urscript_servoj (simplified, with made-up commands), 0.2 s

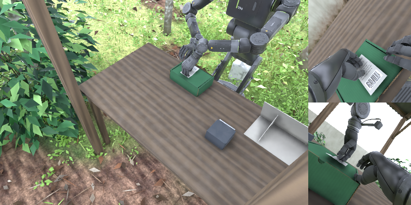R joints 16 44 -61 107 -68 -45 109, 469 -145 906, 78 17 -60, 59 13 80, 23, tips 15 28 124, 21 66 125, 4 65 125, -13 66 121, -28 68 109. L joints 73 6 -89 63 64 -61 43, 532 -59 898, -27 0 -96, -90 36 26, 14, tips 15 -32 125, 21 -62 125, 4 -61 125, -13 -62 122, -27 -64 109. Torso joints 377. Base. Camera 1454 579 1898, -44 -46 -77, -72 69 -1
right: servoj([0.2816, 0.7735, -1.0670, 1.8748, -1.1862, -0.7908, 1.8972])
right: rq_move(195)
right: set_thumb([0.015, 0.028, 0.124])
right: set_index([0.021, 0.066, 0.125])
right: set_middle([0.004, 0.065, 0.125])
right: set_ring([-0.013, 0.066, 0.121])
right: set_little([-0.028, 0.068, 0.109])
left: servoj([1.2709, 0.0997, -1.5585, 1.0973, 1.1221, -1.0643, 0.7440])
left: rq_move(217)
left: set_thumb([0.015, -0.032, 0.125])
left: set_index([0.021, -0.062, 0.125])
left: set_middle([0.004, -0.061, 0.125])
left: set_ring([-0.013, -0.062, 0.122])
left: set_little([-0.027, -0.064, 0.109])
set_torso([0.377])
set_base([0.000, 0.000, 0.0000])

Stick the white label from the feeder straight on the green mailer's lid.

right: servoj([0.2831, 0.7727, -1.0668, 1.8738, -1.1835, -0.7897, 1.8951])
right: rq_move(194)
right: set_thumb([0.015, 0.028, 0.123])
right: set_little([-0.028, 0.067, 0.109])
left: servoj([1.2469, 0.0917, -1.5691, 1.0696, 1.1305, -1.0617, 0.7300])
left: rq_move(189)
left: set_index([0.020, -0.069, 0.127])
left: set_middle([0.004, -0.075, 0.130])
left: set_little([-0.027, -0.065, 0.109])
